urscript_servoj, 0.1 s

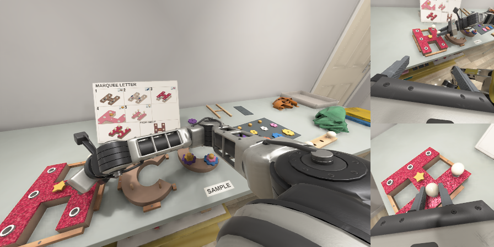R joints 65 32 -76 117 -149 67 55, 494 -4 67, 67 40 -63, 51 -86 0, 31. L joints 5 57 40 117 -67 97 -30, 348 326 222, 41 -72 -56, -87 -50 0, 110. Torso joints 289. Base. Head -44 32. Camera 104 -63 405, 61 -59 -52, -70 -72 0
servoj([1.1415, 0.5629, -1.3287, 2.0406, -2.5964, 1.1663, 0.9603]) # right
rq_move(183) # right
servoj([0.0824, 1.0033, 0.7041, 2.0457, -1.1628, 1.6982, -0.5227]) # left
rq_move(0) # left
set_torso([0.289])
set_base([0.000, 0.000, 0.0000])
set_head([-0.7698, 0.5501])

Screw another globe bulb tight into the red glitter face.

servoj([1.1374, 0.5617, -1.3317, 2.0373, -2.6003, 1.1644, 0.9601]) # right
rq_move(189) # right
servoj([0.0828, 1.0036, 0.7027, 2.0447, -1.1630, 1.6977, -0.5233]) # left
set_base([0.000, 0.000, -0.0002])
set_head([-0.7718, 0.5499])
